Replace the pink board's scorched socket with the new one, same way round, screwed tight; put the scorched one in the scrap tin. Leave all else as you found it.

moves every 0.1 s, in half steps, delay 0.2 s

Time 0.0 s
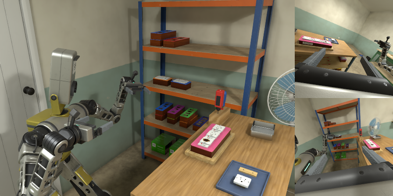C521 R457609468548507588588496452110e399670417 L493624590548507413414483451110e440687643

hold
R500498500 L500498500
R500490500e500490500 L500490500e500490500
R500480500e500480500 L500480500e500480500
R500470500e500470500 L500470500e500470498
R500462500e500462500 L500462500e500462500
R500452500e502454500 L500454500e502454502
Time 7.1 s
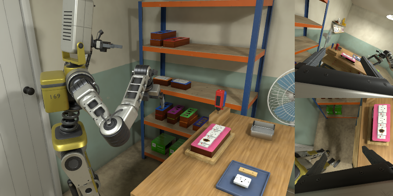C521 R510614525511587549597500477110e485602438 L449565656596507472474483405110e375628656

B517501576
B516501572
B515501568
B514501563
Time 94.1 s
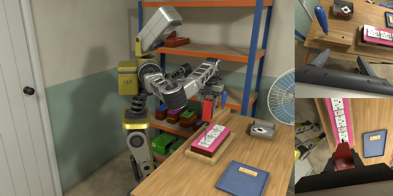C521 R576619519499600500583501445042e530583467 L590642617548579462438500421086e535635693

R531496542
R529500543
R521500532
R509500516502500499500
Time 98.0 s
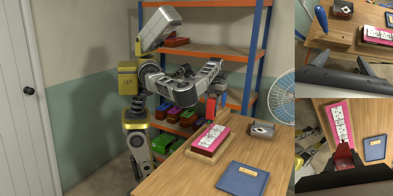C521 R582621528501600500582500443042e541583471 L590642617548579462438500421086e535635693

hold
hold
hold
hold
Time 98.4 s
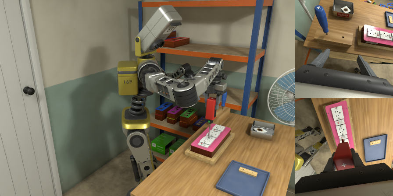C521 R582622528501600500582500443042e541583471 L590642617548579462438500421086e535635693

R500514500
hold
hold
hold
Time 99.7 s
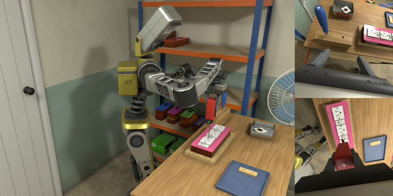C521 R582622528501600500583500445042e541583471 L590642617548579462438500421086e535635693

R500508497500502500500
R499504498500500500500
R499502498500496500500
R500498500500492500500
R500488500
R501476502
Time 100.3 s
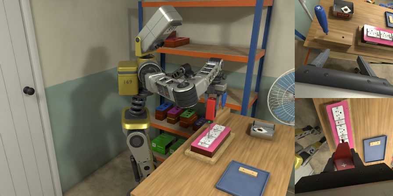C521 R582622528501600501584500446042e541583471 L590643617548579462438500421086e535635693

R503462508500502500500
R507456520500510500500
R520466547500530500500
R533482580500550500500
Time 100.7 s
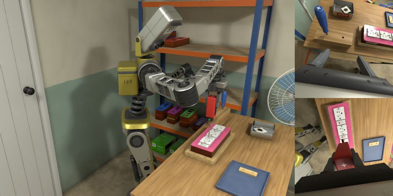C521 R583616529500600501584500447042e544581473 L590642617548579462438500421086e535635693

R539492598498560501500
R540494599500562500500
R540494599500562500500e569472578
R540494599500562500500
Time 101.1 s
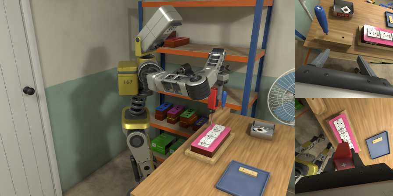C521 R590613546500600500560500420042e561577486 L591643617548579462439500421086e535635693

R540494599499562498500
R540494599500564497500
R542492598502564499500
R542492598502564499500
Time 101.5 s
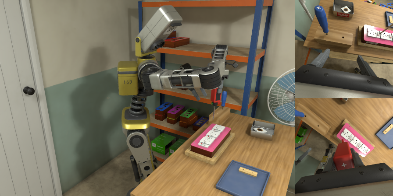C521 R598612567500600499518499402042e573572504 L590643617548579462439500421086e535635693

R540494599502562499500
R539494598502560499500
R535494586500556500500
R530494572500548500500
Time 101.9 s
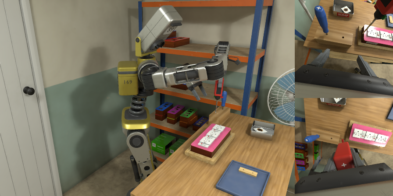C521 R607611588499600500472500404042e580569526 L590642617548579462439500421086e535635693

R523494552502534499500
R516496533500522497500
R508498514
R502498503500504500500
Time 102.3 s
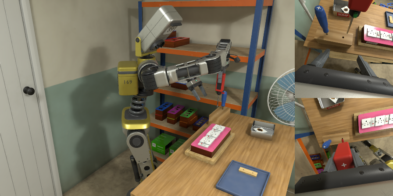C521 R613610602499600500445500417042e580568540 L590643617548579462438500421086e535635693

hold
hold
R500498500
hold
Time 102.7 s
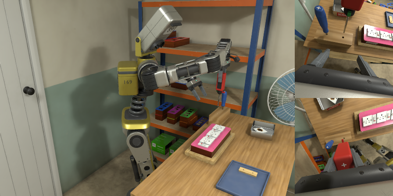C521 R613610603500600500442500419042e580568540 L590643617548579462438500421086e535635693

hold
R499520498
R499540496499500498500
R499550496
R500548497
R499552498
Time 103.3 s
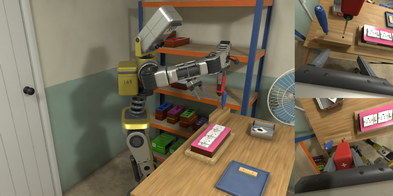C521 R613616603501600499442500419042e581571539 L590643617548579462438500421086e535635693

R500556500
R500560500
R500558500
R498546501
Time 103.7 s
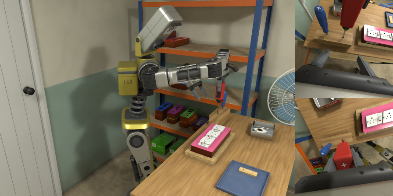C521 R614628602501600499442500419042e582577538 L590643617548579462438500421086e535635693

R499530498
R499514498
hold
hold
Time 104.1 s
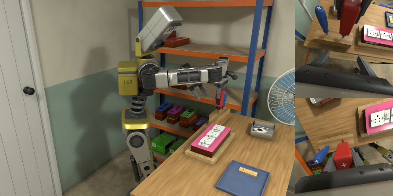C521 R613637602501600499442500419042e583581537 L590643617548579462438500421086e535635693

hold
R500500500500498500524
hold
R498500501500500500500
hold
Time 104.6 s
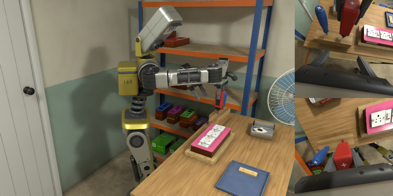C521 R613637602501600500442500418065e583581537 L590642617548579462438500421086e535635693

R500484500
R500458500
R497430500
R495410496499500498500
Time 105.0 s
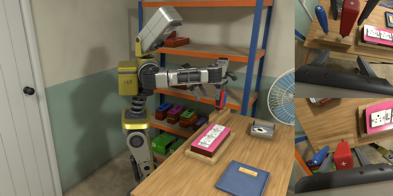C521 R613635602501600500442500418066e582579537 L590643617548579462438500421086e535635693

R491414474493500490505
R480440438486500481500
R473466411480500473506
R468474402479500471500
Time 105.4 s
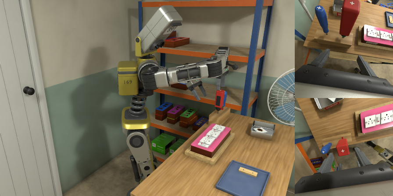C521 R612618599506600496442500418071e580569532 L590643617548579462438500421086e535635693

R470478408480500473503
R474480420482500476500
R481484437484500482500e479474458
R485490456488500487500e481474474
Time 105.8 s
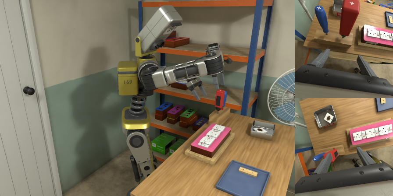C521 R605612579527595483443501418078e576563517 L590642617548579462438500421086e535635693

R491494474493500493500e487480485
hold
hold
hold
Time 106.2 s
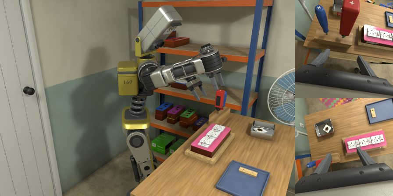C521 R603610571535591476443500418078e573559513 L590643617548579462438500421086e535635693

hold
hold
hold
hold
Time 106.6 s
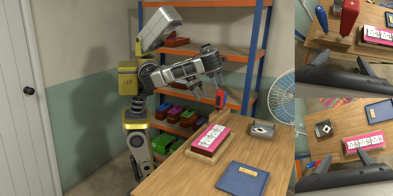C521 R603610571534591476443500418078e573559513 L590643617548579462438500421086e535635693

hold
hold
hold
hold
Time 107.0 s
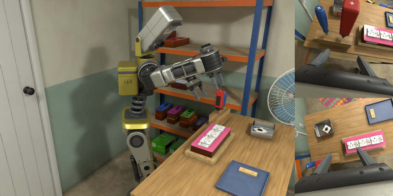C521 R603610571534591476443500418078e573559513 L590643617548579462438500421086e535635693

hold
hold
hold
hold
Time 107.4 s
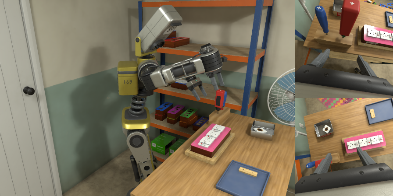C521 R603610571534591476443500418078e573559513 L590643617548579462438500421086e535635693

done
